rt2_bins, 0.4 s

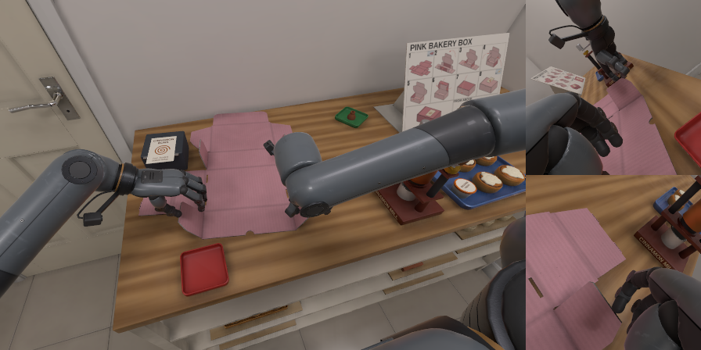R 421 -218 927, -3 22 -98, 16 -96 -22, 28, tips 17 16 107, 27 78 108, 6 44 75, -13 40 67. L 493 48 947, -1 -30 -95, 4 95 -30, 42, tips 16 -15 124, 26 -73 125, 6 -73 124, -15 -74 121. Base. Head -17 47. Camera 125 -23 1419, 65 -19 -73, -29 -96 0

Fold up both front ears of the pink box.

0 135 163 130 156 133 129 184 128 128 128 128 127 128 128 128 128 128 128 128 124 91 125 147 127 138 167 129 125 128 128 128 128 128 128 128 128 128 128 128 128 128 128 128
